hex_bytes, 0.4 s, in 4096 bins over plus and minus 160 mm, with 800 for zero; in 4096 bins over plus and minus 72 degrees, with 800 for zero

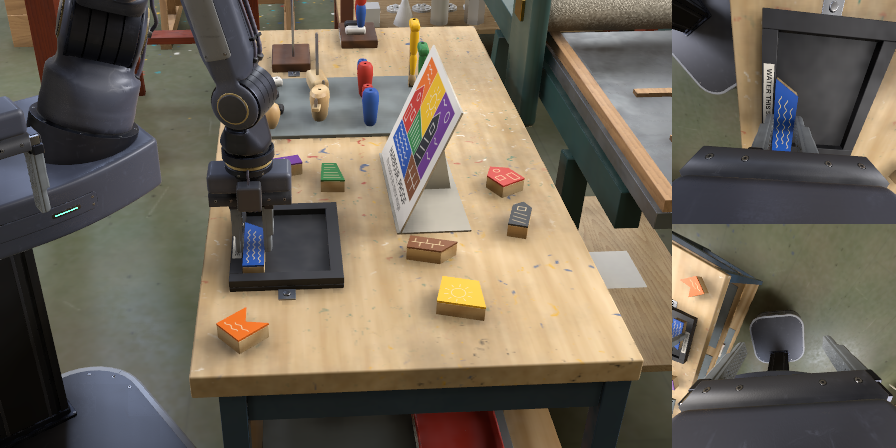R -376 515 804, 0 100 0, -79 0 -61, 110. L -118 707 1038, 0 100 0, 100 0 5, 28. Base. Camera 743, 0 55 84, 100 0 0

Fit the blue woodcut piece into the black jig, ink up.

8008008008008008000007FD7FE80480080080084A800800800
